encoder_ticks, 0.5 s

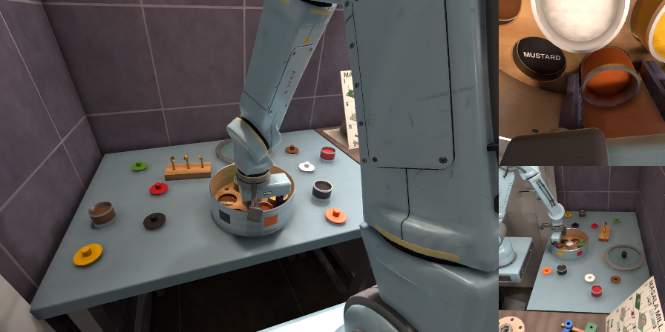R joints -5 19 9 138 -15 27 17, 380 72 37, 0 -1 -100, -5 -100 1, 54. Torso joints 479. Camera 17 188 402, 81 -24 -53, -28 -96 0
1988,2265,2150,3620,1876,2358,2243,54,479

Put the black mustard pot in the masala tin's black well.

1996,2215,2161,3596,1881,2443,2217,54,479
